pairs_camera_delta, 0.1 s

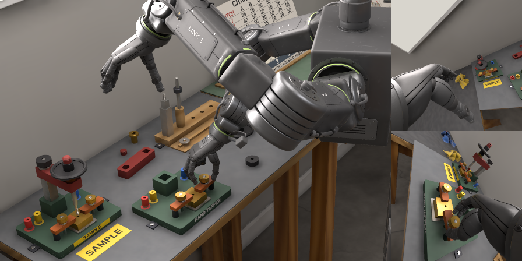R 21 121 1674, 7 86 50, -99 13 -9, 35, tips 13 15 105, 20 63 106, 5 63 105, -8 34 52, -18 33 48. L -115 -85 1241, 7 86 50, 96 7 -26, 81, tips 13 10 103, 18 -89 104, 3 -90 105, -11 -90 102, -24 -88 86. Base. Camera 1010, -7 -86 -50

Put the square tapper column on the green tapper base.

R: position x=+0 y=-3 z=+0 grip=+1 thumb thumb_x=+0 thumb_y=-1 thumb_z=+0 index index_x=+0 index_y=+2 index_z=-1 middle middle_x=+0 middle_y=+1 middle_z=+0 ring ring_x=+0 ring_y=+0 ring_z=+2 little little_x=+0 little_y=+0 little_z=+1 | L: position x=+0 y=+0 z=+0 | base forward=+0 left=+0 turn_left=+0.0
